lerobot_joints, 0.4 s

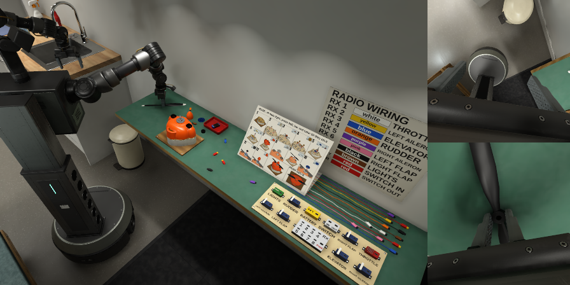R joints -54 120 12 97 -43 12 32, 426 -573 17, 0 0 -100, -100 3 0, 24. L joints 143 -13 -133 90 -30 52 -159, 484 -41 289, 0 0 -100, 0 -100 0, 110. Torso joints 722. Base. Camera -1130 -772 1113, 72 -7 -69, -9 -100 0
{"right_j1.pos": -53.8, "right_j2.pos": 120.2, "right_j3.pos": 12.4, "right_j4.pos": 97.4, "right_j5.pos": -43.4, "right_j6.pos": 11.9, "right_j7.pos": 32.4, "right_grip.pos": 22, "left_j1.pos": 143.3, "left_j2.pos": -13.0, "left_j3.pos": -133.1, "left_j4.pos": 89.9, "left_j5.pos": -30.2, "left_j6.pos": 51.5, "left_j7.pos": -159.0, "left_grip.pos": 100, "t1.pos": 722.5, "forward.pos": 0.0, "left.pos": 0.0, "turn_left.pos": 0.0}

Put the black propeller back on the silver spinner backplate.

{"right_j1.pos": -47.6, "right_j2.pos": 119.0, "right_j3.pos": 10.2, "right_j4.pos": 99.6, "right_j5.pos": -46.9, "right_j6.pos": 12.5, "right_j7.pos": 32.5, "right_grip.pos": 19, "left_j1.pos": 143.4, "left_j2.pos": -12.9, "left_j3.pos": -133.0, "left_j4.pos": 90.1, "left_j5.pos": -30.2, "left_j6.pos": 51.4, "left_j7.pos": -158.9, "left_grip.pos": 100, "t1.pos": 722.5, "forward.pos": 0.0, "left.pos": 0.1, "turn_left.pos": 0.0}
